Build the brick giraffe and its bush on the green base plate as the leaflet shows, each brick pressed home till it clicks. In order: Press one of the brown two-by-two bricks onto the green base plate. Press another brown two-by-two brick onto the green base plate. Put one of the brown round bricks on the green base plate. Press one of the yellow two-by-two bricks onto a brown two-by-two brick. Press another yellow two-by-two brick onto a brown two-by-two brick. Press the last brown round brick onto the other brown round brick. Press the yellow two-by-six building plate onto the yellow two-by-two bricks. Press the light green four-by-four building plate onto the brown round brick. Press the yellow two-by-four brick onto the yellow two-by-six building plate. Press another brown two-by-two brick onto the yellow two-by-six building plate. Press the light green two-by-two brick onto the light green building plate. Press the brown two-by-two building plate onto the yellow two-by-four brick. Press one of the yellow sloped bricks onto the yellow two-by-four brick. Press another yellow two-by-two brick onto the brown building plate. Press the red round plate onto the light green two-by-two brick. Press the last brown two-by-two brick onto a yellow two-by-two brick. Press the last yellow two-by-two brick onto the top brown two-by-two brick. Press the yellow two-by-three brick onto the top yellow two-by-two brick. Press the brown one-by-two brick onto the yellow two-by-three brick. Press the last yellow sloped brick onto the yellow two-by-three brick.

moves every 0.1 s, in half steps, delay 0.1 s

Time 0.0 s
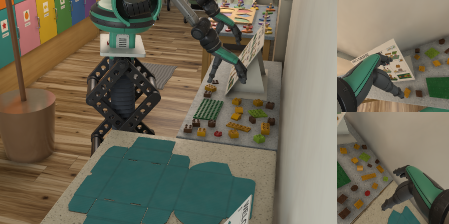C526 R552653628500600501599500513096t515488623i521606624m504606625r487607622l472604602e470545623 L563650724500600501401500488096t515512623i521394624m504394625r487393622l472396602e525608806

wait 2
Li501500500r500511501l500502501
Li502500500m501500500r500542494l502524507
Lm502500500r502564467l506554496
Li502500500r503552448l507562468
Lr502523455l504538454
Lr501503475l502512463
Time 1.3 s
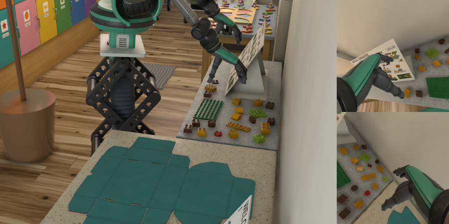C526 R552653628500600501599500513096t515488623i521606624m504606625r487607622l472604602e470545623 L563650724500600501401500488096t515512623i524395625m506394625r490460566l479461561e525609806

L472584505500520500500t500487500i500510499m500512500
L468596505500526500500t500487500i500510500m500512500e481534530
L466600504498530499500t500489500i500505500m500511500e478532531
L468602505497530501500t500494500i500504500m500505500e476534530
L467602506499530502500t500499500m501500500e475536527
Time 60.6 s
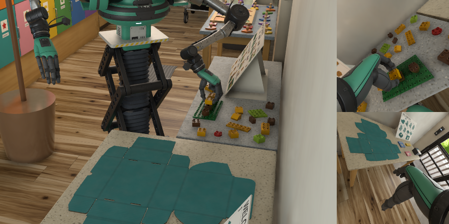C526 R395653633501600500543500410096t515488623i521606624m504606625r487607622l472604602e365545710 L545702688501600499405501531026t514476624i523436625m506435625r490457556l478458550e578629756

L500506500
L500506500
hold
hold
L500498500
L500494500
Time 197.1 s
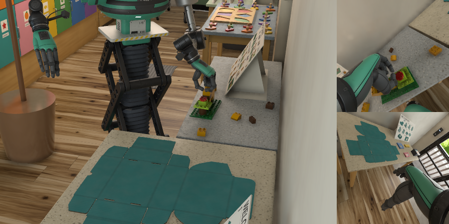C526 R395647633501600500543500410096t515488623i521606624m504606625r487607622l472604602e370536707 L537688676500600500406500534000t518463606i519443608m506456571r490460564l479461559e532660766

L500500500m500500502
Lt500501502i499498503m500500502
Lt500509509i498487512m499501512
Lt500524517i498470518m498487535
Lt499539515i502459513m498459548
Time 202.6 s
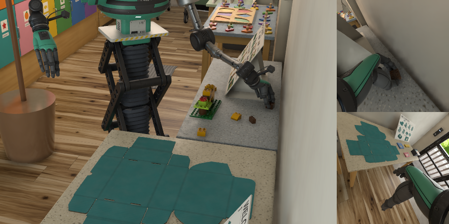C526 R395647633501600500543500410096t515488623i521606624m504606625r487607622l472604602e370536707 L612710697536591481452500412029t515476625i524433626m507432626r490460566l478461560e540655757

L494452499500506500500t502473492i499513496m500509496r500500497l501500497
L469432498500518500500t503470490i498515496m500511495
L436426499500532500500t503469489i498517495m500513495r500500497
L414432497498544499500t504469488m499514494r500500497l501500498e481518574
L406440495498550499500i498518494r500500497l500500498e485512579
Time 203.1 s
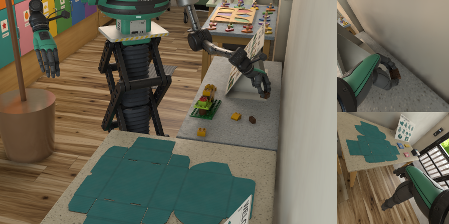C526 R395647633501600500543500410096t515488623i521606624m504606625r487607622l472604602e370536707 L603696696532591475438500421026t515474624i524434626m507433625r490460563l479461557e538658764

L402446495500558500500r500500497l500500498e488506578
L400448494500562500500r500500497l500500498e492502578
L400450494499566502500e503494575
L401450492499566502500r500499498l500499498e509488569
L401448492499566502500e514484561
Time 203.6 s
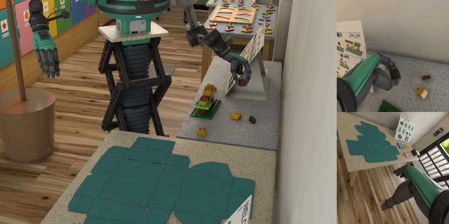C526 R395647633501600500543500410096t515488623i521606624m504606625r487607622l472604602e370536707 L579683695516591462409499459026t515474624i525434626m507433625r491460559l479461554e536659785

L401450492499566502500e518484549
L398456493499562502500r499499499l500499498e518486538
L399468491499554502500e515488527
L415502491499546502500
L438536492499536502500r500499499
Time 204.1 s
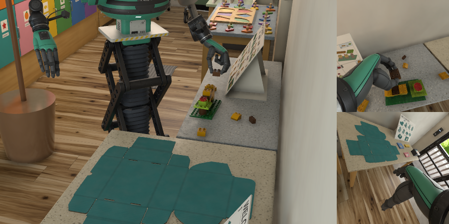C526 R395647633501600500543500410096t515488623i521606624m504606625r487607622l472604602e370536707 L549671692491591459402498518026t515474624i525434626m507433625r490459557l478459551e540656796

L467550497499522502500
L489544499500510500500
L500528500500504500500r500499499l500499500
Lt504476493i497514496m499511496
Lt504478493m499510496r500499499
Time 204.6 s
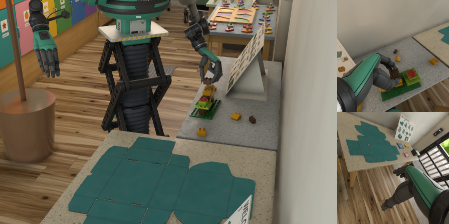C526 R395647633501600500543500410096t515488623i521606624m504606625r487607622l472604602e370536707 L543680692485591461405498532026t515474624i525434626m507433625r490458556l478459551e540653802

hold
L500500500i498514496
L499514497498496499500
L498526496498492499500
L499526497
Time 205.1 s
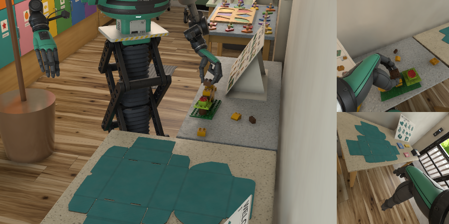C526 R395647633501600500543500410096t515488623i521606624m504606625r487607622l472604602e370536707 L543683692486591460405498530026t516474624i523433626m506433625r490457556l478458551e539654802

L500520500500496500500
L500516500e503498502
L500514500t501478494m500509497e506498501
L502514501e502500501
L502520501t501476493m500509497
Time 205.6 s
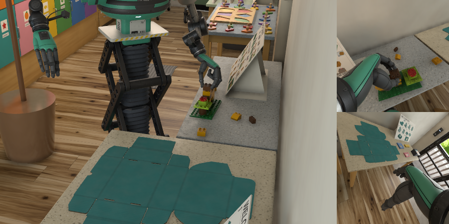C526 R395647633501600500543500410096t515488623i521606624m504606625r487607622l472604602e370536707 L542687691487591460404498528026t516475624i523434626m506433624r490457556l478458551e538654802

L500522500t503472491i498515495m500511496
L500522500t503469489i498517494m500512495
Lt504468488m499513495
Lt503468488
L500512500
L500508500
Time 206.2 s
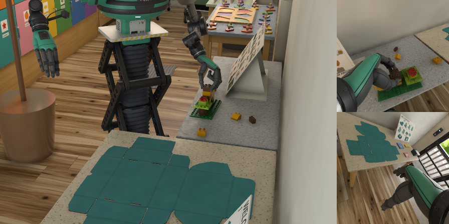C526 R395647634501600500543500410096t515488623i521606624m504606625r487607622l472604602e370536707 L542688691487590459404499528026t516475624i524435625m507434624r490457556l478458551e538654803

L500508500
hold
hold
L500504500t501483496i499508498m500507498
L500500500t500501500i500501500m500501500
L500500500i500499500m500499500
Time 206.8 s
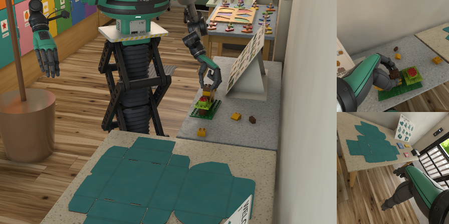C526 R395647633501600500543500410096t515488623i521606624m504606625r487607622l472604602e370536707 L542688691487591460404498528026t515475624i524434625m507433625r490457556l478458551e538654802

L500496500t500501500i500499500m500499500
L499478502t500501500i500498500m500498500
L499458497t500502500i500497500m500497500
L496440482t500508500i500491500m500491500r500501504l500502503
L493438459t500512500i500486500m500486500l500501503
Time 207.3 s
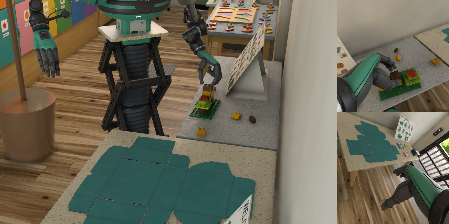C526 R395647633501600500543500410096t515488623i521606624m504606625r487607622l472604602e370536707 L542682691487591460404498528033t515478624i524431626m507430625r490457556l478458551e538655801

L489468430501498498500t500509500m500490501r500502507l501502505e496524410
L486506407501496498500i499494500l501501502e486522398
L484530399500496500500m500499500r500500504l501502504e478516400
L483540401500496500500r500500502e474510407
L482544402500494500500r500500502e478502409
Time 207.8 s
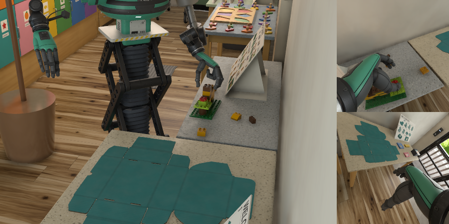C526 R395647633501600500543500410096t515488623i521606624m504606625r487607622l472604602e370536707 L539679672488591460403499526055t515488625i524418626m507418626r490459563l479461556e535660779

L482546402l500500502e499490408
L482548402498496499500r500500502e522476404
L485548404501494498500e525466404
L488548415e503470414
L489548430500496500500e481478432
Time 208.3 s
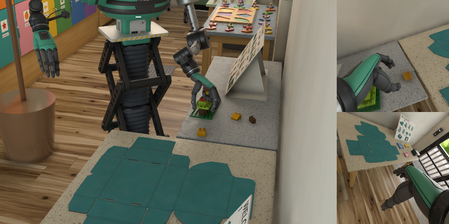C526 R395647633501600500543500410096t515488623i521606624m504606625r487607622l472604602e370536707 L534691646491591461402500521056t515489625i523418626m507418625r490459566l479461559e535656753

L493546455
L497538477
L499524493
hold
hold
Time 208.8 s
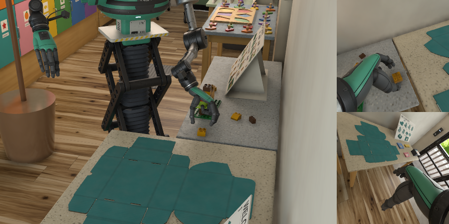C526 R395647633501600500543500410096t515488623i521606624m504606625r487607622l472604602e370536707 L533702635492592461402500520056t515489625i523418626m507418625r490459566l479461559e531653742

hold
L502518497t500495500i500504500m500505500
L504536493
L501544494t500495500i500505500m500505500
L499538497t500496500i500505500m500505500
L500524500t500496500i500506500m500505500
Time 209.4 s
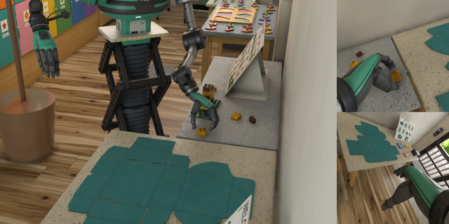C526 R395647633501600500543500410096t515488623i521606624m504606625r487607622l472604602e370536707 L533708634492592461402500520047t515484625i523422626m507423625r490459566l479461559e530652741

Lt500496500i500506500m500505500
L499506502t500496500i500506500m499504501
Lt500496500i500506500m499505501
Lt500495500i500506500m499505500
Lt500495500i500506500m500505500
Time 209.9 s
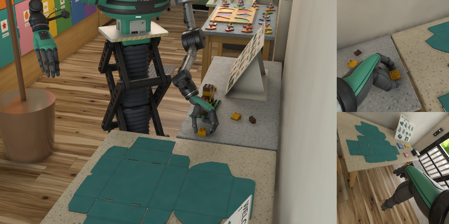C526 R395647633501600500543500410096t515488623i521606624m504606625r487607622l472604602e370536707 L534710634493591460402501520035t515479625i523431626m507427625r490459566l479461559e529652741

Lt500499500i500502500m500506500
hold
L496502502i500501499m499505500
L496482502m499506500
L499458506499502502500m499506500
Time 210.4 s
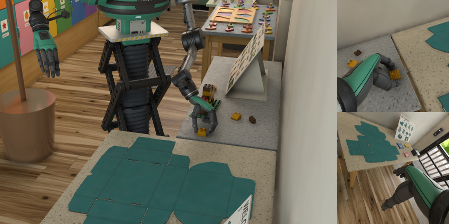C526 R395647633501600500543500410096t515488623i521606624m504606625r487607622l472604602e370536707 L533710634492591460402501520030t515478625i524433626m507432625r490459566l479461559e529652741

L505436528t501491498i500505499m500502499e529508535
L510430556500504500500t501478494i499510497m500506496r500500497l500499498e545512555
L514434577500504500500t503468489i498515495m500511494l501500497e555512570
L514444589500506500500t503467489i497516495m499514494l501499497e553510581
L514450593499506502500t504469489r500500497l501499498e548506585
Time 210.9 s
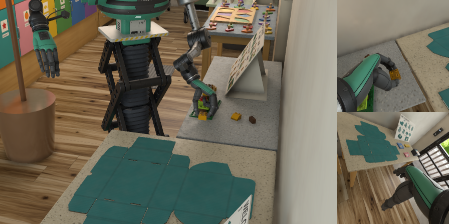C526 R395647633501600500543500410096t515488623i521606624m504606625r487607622l472604602e370536707 L535695644491591460402500522026t515475624i524435625m507434625r490459564l479461558e538655752

L515452596499506502500i498517495l501499498e545500587
L515454596500506500500r500500497l500500498e543492586
L515452596500506500500t503470489r500500497l500500498
L515454596502506501500
L515458596502506501500i497517494r500499497l500499498
